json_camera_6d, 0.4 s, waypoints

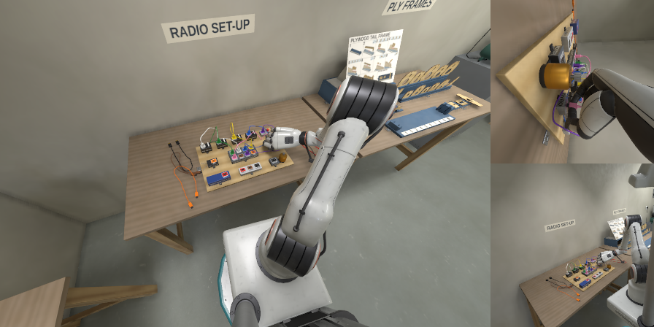R 139 -129 926, -35 -23 91, -94 15 -32, 0, tips 23 52 154, 26 80 157, 9 65 89, -14 61 79, -32 60 72. Base. Camera 715, 0 -58 -81
{"arm": {"position": [0.139, -0.129, 0.926], "rotation": [0.067, 0.962, 0.265, -0.935, 0.153, -0.318], "gripper": 0.000, "thumb": [0.023, 0.052, 0.154], "index": [0.026, 0.080, 0.157], "middle": [0.009, 0.065, 0.089], "ring": [-0.014, 0.061, 0.079], "little": [-0.032, 0.060, 0.072]}, "base": [0.000, 0.000, 0.000]}

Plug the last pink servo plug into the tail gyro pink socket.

{"arm": {"position": [0.139, -0.125, 0.929], "rotation": [0.077, 0.964, 0.253, -0.952, 0.146, -0.269], "gripper": 0.000, "thumb": [0.028, 0.075, 0.143], "index": [0.031, 0.057, 0.143], "middle": [0.009, 0.065, 0.089], "ring": [-0.015, 0.061, 0.079], "little": [-0.031, 0.059, 0.072]}, "base": [0.000, 0.000, 0.000]}
